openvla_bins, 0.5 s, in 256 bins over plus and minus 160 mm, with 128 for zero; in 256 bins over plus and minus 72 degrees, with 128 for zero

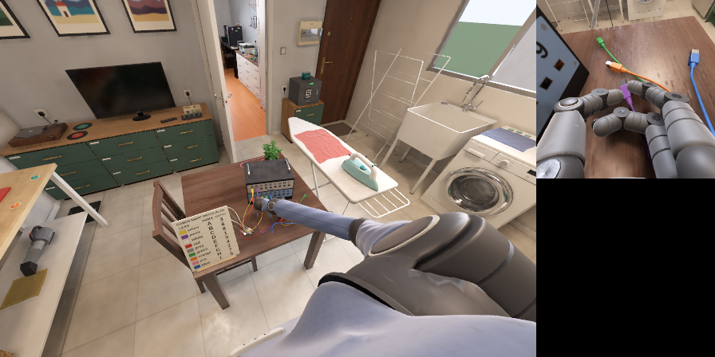R 136 197 1208, 68 21 70, 34 76 -56, 0, tips 0 -15 167, 15 11 175, -15 -25 119. Base. Camera 1737, 0 -72 -69

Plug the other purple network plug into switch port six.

128 128 128 128 128 128 0 128 132 126 128 128 128 128 128 128 128 128 128
